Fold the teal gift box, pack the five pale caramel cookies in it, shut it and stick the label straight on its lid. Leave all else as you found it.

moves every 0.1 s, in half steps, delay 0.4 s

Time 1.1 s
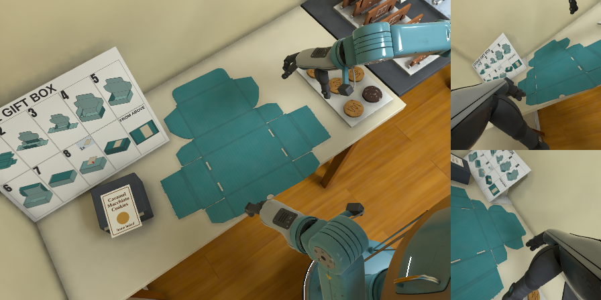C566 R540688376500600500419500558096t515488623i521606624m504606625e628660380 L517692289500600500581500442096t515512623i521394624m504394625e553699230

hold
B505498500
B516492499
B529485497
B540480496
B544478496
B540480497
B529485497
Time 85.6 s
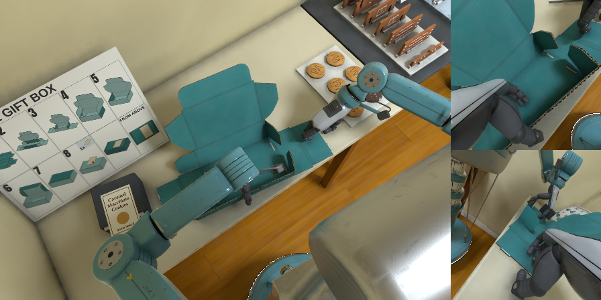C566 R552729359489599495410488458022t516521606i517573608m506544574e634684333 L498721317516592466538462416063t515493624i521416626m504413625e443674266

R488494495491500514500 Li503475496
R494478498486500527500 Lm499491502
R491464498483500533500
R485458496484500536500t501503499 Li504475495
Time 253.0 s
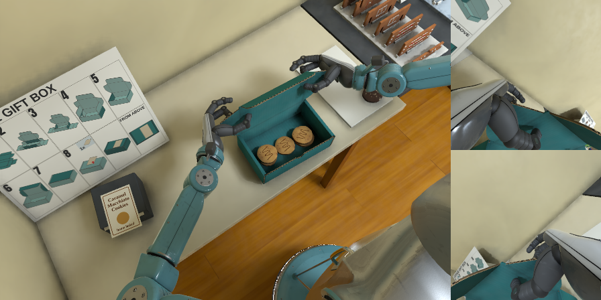C566 R536692383406503466468524592041t515509617i515585618m506544575e652657363 L498692362577504563562476425041t515492617i515415618m506456574e457671246

R513500497505538491500m500500499 L497498487495464509500m500501500
R511498496505538491500 L499498489496462507500
R511498493504536493500m500499499 L499498489495462506500
R510496490504536493500 L500498487494462508500t500497499
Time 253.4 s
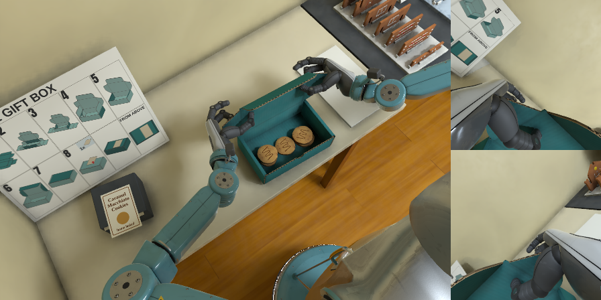C566 R536692383401509487490522597041t515509617i515585618m506544575e649653365 L497692361562509578578477441042t515492617i515415618m506456574e454663250

R510496490504538493500e451516506 L500496487495462509500
R508496494505534494500 L500496490496466507500m499501499
R505496497504526495500 L499498494499472504500
R504498498501518498500e479524493 L500498497500480503500t499497500
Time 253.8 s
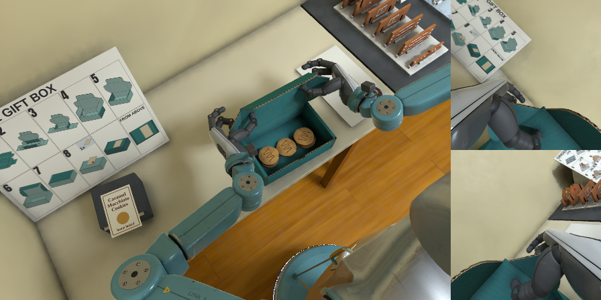C566 R539692383403516518521518596042t515508617i515585618m506544574e644654366 L496692358535516592593481468044t515494617i515415618m506456575e456665255

hold
Rt500501501 L502500501m500502499
Rm501499499
hold
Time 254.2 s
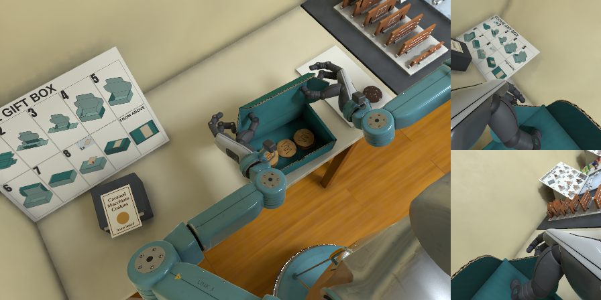C566 R542691382410520539542514590042t515508617i515585618m506544575e635657367 L495692356513520597598486489042t515492617i515415618m505456575e461670261

Lm501501499
Lt500499500
Rt500502500 L500500500m501500499
R498500499501502498500t500502499
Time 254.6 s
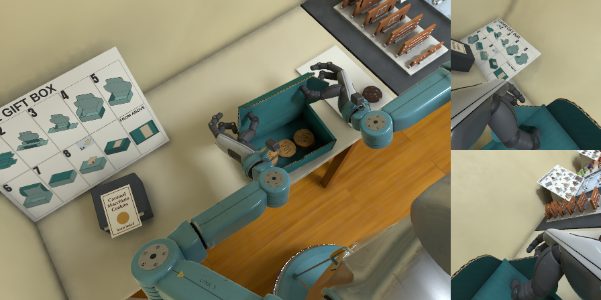C566 R542691382411520541544514589042t515508618i515585618m506544574e635659366 L495692356511520597599486491040t515491617i515415618m505457574e462670263

R492498494498508496500m499499500e495536488 L504498501494494501500e509510508
R489498488495514493500e489564475 L508498499490488500500t500500499
R488498483495518493500e473566473 L516498500490486500500e529528521
R485496480498520493500t500499500e458552476 L520496501493484502500m500501501e538538523
R484498479501518496500e454540480 L522498502497484503500t500501500e539536525
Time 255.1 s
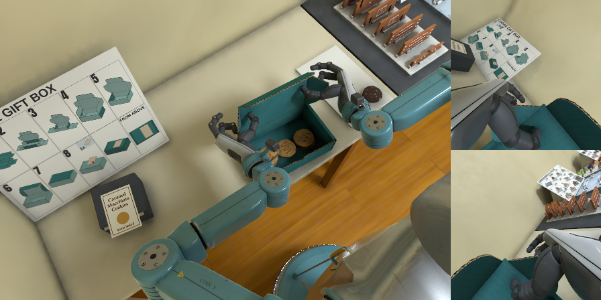C566 R542691382411520541544514589041t515508618i515585618m507544574e634660366 L495692356511519597599486491040t515491617i515415618m506457574e462670263

R487498481503514497500e460530483 L520498504500486503500e536528522
R492500488503508500500 L513498503500492503500t500501501e524518515
R494500495 L509498502
Rm501499500
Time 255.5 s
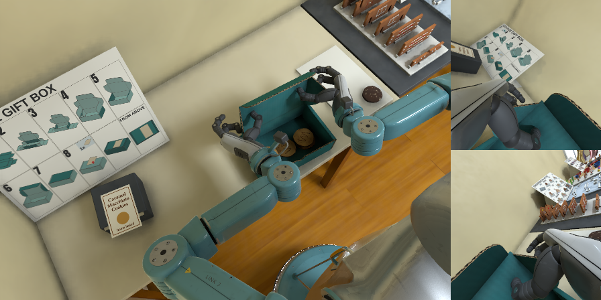C566 R540691380417526550555514583040t515510617i515585618m506543574e630672361 L497691356502526597599486502040t515491616i515415618m506456574e467676266

hold
hold
R498498496500492503500e515508494 L506498502503508497500e497508485
R497498495501482506500e538512492 L507498501505518497500e488510467
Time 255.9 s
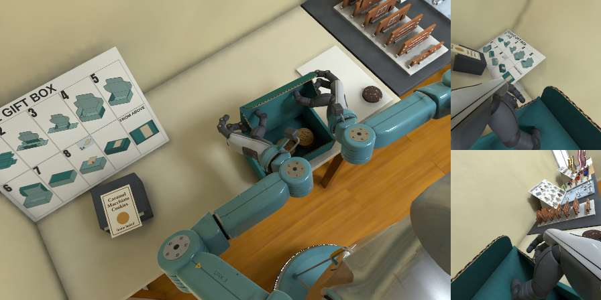C566 R538691378421526556560512579041t515509617i515585618m506544575e625676359 L499691356496526597599488508041t515492617i515415618m506456575e472680268

R498498493501474508500e553510492 L508498499508528496500
R498498493501468511500e562504491 L508496499511532496500m500501499
R496498492501466511500 L510496500511534496500
R498498490501466511500m499499499 L511496499509534495500
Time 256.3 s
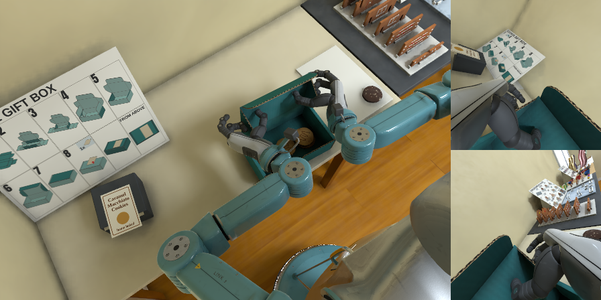C566 R538691377421525555559512580041t515509617i515585618m507543575e626677359 L500691356496525597599488507041t515492617i515415618m506456575e472680267

R500498487504464511500 L512496495511534496500
R500498484504464511500 L512498492511534499500m500501499
R501498483504466511500 L513498490511536499500
R503498484504466511500 L513496490511534499500
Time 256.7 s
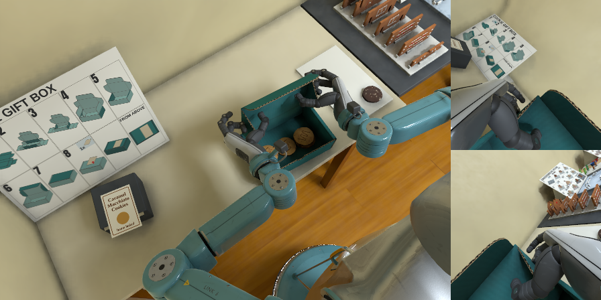C566 R538690376408519535538515591041t515509617i515585618m507543575e638677357 L502691356520518596597485483042t515492617i515415618m506456574e465678258

R504496485505468509500 L513496487508532499500
R507494482505472507500m501500501 L513494485508528499500
R509492479505476507500 L512492482510524500500m500500501
R510490475505478507500m501501501 L514490480509522502500
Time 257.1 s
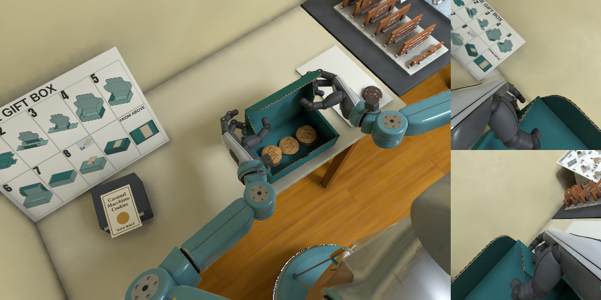C566 R538689372401511511512514598041t515509617i515585618m506543573e650672357 L505690354545510589589486457041t515492617i515415618m506457574e459674249

R512494473505484504500 L516494477506516502500
R510502472503490503500 L518500476503510500500m500500502
R509506471i500497499 L518506476
R509508474499498502500i500496499m499500500 L517508480m500500503
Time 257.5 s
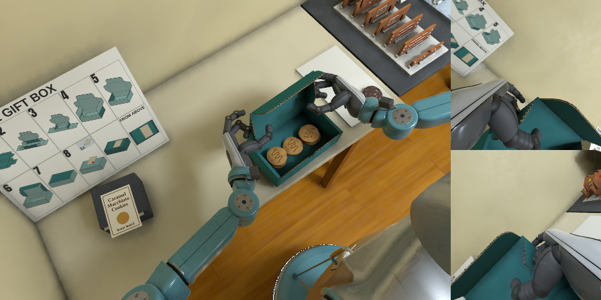C566 R539688367401505490490511599041t515509617i515587618m506543574e658669356 L508688350562504578578489438041t515492617i515415618m506457573e457671242

R505506481m499500499 L512506489
Ri501495500 Lt500499500
hold
Ri500494500 L503498503
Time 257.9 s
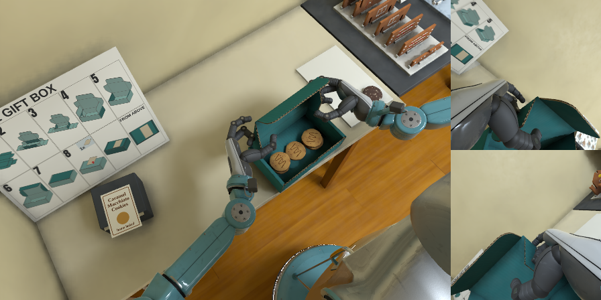C566 R542687363402503482482508598042t515509617i515588618m507544575e662668354 L511688345569503573573491432041t515492617i515415618m506457573e456671237

R497500497 Lt500502502i500497504m499500503
R505500504i500494500 Lt500507507i500491507
R514502511i500494500 L500500503t499515507i500487506m500500503
R522502518i500494500m500500501 L497500497t501516503i501489503
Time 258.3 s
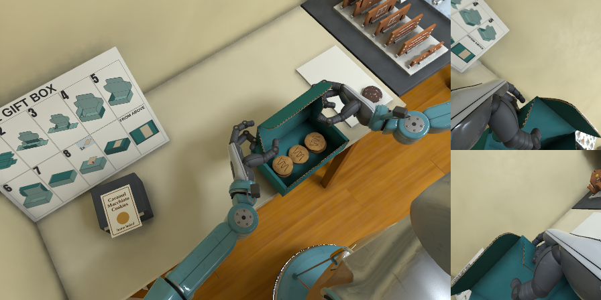C566 R544688360402503482482508598042t515509617i516587618m506544574e662669353 L512689343569503572572491432041t515491617i515415618m506457573e456672236

R528500523 L493500489t502513499i501490499
R542498527 L485500474t501507498
R554500532i499500500 L476500460502500501500m500500499
R562510538i500503500e542464483 L458502447504504508500t499500500m500500498
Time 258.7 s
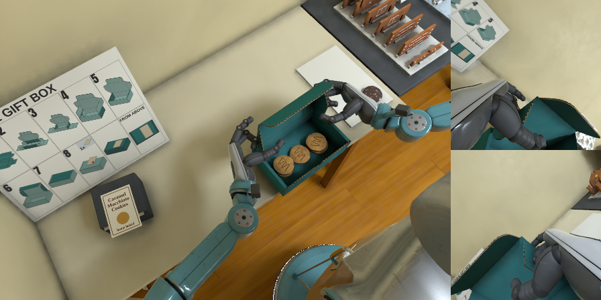C566 R546689361402503481482508598040t515509617i515584618m506543573e664668352 L512689343569503572572491431060t514504624i515402625m506457576e456672236

R558518540498496496500i500504500 L443504443504510514500
R536532529493488489500 L450508451506516521500
R510546516488480483500i500502500 L465512466508520528500
R498552509487478481500 L478514479509520530500
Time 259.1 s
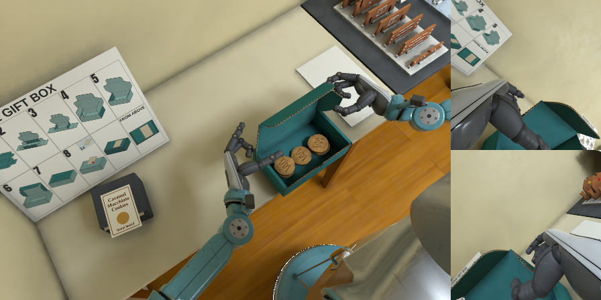C566 R556689368402503482482508598039t515509617i515581618m506543574e671663350 L508689336569503572572493431072t516513623i515395624m506457576e455670230

R495554509485478480500 L486514486509520530500
R495554509485478480500 L489512485509522530500
R492552509487478479500 L490510487509522530500
R487542513485476477500 L489510488509522530500
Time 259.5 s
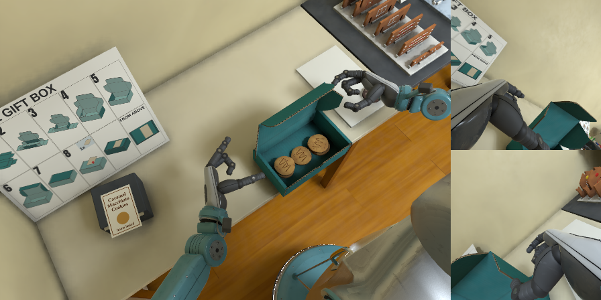C566 R562697372405510471472516595041t515509617i515585618m506543574e676658348 L499691326576512564563509423072t515512623i516395624m506457575e454662217

R484532516487478479500 L490512487509522530500
R486524514490482481500 L490512487509522530500
R490516510491486485500 L492510488509522530500
L492512488507520532500
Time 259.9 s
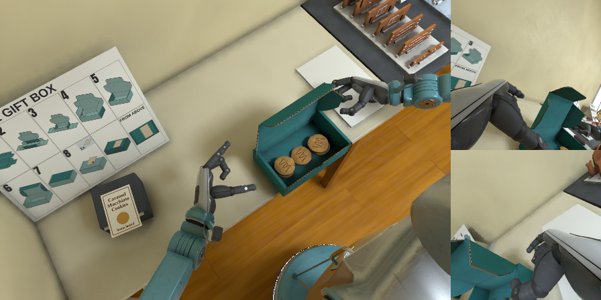C566 R560709374414520454461531587041t515509617i515585618m506543574e670656353 L497694323581527553547526416072t515512623i516395624m506457574e452658217

R499502502 L493512486507520532500
L493510489509522530500
R500500500 L491510492509522530500
L491512495509522530500
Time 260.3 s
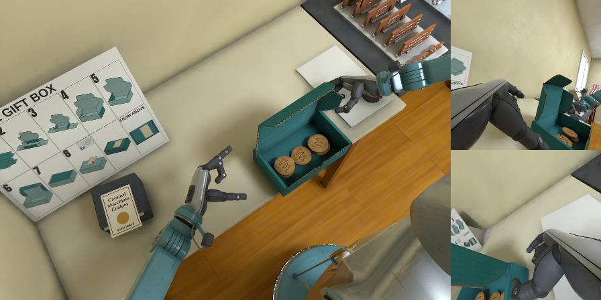C566 R558714376423526442455542579041t515509617i515585618m506543574e657646363 L494698320580542542525540412072t515512623i516395624m506457574e451654218

L491514498509522530500
L493512499509522530500
L493512499509520530500e495484519
L493514499509520530500
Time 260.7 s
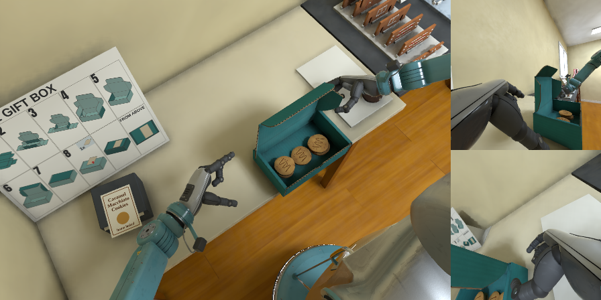C566 R558714376423526442455542578041t515509617i515585618m506543574e656645364 L492701317574558533500549413072t515512623i516395624m506457574e450651220

L493512499509522530500
L493512499509522530500
L491512498509520530500
L494512498509520530500
